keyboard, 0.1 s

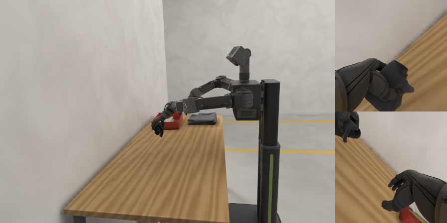R 101 468 1942, -10 99 2, -98 -10 15, 36, tips 12 15 104, 18 64 105, 3 63 105, -11 64 102, -23 66 92. L -95 509 1681, -10 99 3, 97 10 -20, 34, tips 13 -15 104, 18 -60 105, 4 -63 105, -11 -57 102, -23 -58 91. Base. Camera 676, -1 22 98, 100 6 0

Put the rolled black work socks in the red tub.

R> x1 L> x1 B 2 -23 0.0
